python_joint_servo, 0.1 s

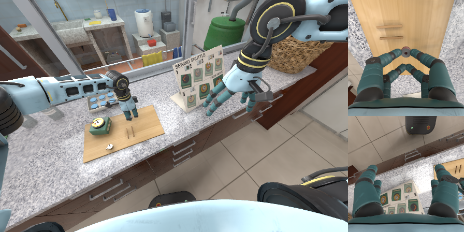R joints -13 130 37 125 -48 81 140, 351 -216 316, 0 0 -100, 0 100 0, 112, tips 19 -66 131, 19 66 131, -19 66 131, -19 -66 131. L joints 100 28 -118 80 -76 69 58, 540 152 93, 0 0 -100, 98 19 0, 15, tips 18 15 130, 19 -16 131, -19 -6 130, -19 6 130. Torso joints 817. Base. Camera 128 -11 590, 60 -9 -79, -14 -99 0
right.servo_j([-0.232, 2.273, 0.638, 2.189, -0.837, 1.413, 2.444])
right.gripper.move(0.112)
right.move_thumb(0.019, -0.066, 0.131)
right.move_index(0.019, 0.066, 0.131)
right.move_middle(-0.019, 0.066, 0.131)
right.move_ring(-0.019, -0.066, 0.131)
left.servo_j([1.751, 0.493, -2.066, 1.396, -1.326, 1.199, 1.013])
left.gripper.move(0.015)
left.move_thumb(0.018, 0.015, 0.130)
left.move_index(0.019, -0.016, 0.131)
left.move_middle(-0.019, -0.006, 0.130)
left.move_ring(-0.019, 0.006, 0.130)
torso.move(0.817)
base.move(0.000, 0.000, 0.000)

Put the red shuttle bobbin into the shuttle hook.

right.servo_j([-0.232, 2.275, 0.638, 2.189, -0.837, 1.413, 2.445])
left.servo_j([1.790, 0.649, -2.078, 1.442, -1.336, 1.226, 0.911])
left.gripper.move(0.000)
left.move_thumb(0.018, 0.005, 0.126)
left.move_index(0.019, 0.000, 0.125)
left.move_middle(-0.019, 0.008, 0.123)
left.move_ring(-0.019, -0.008, 0.123)
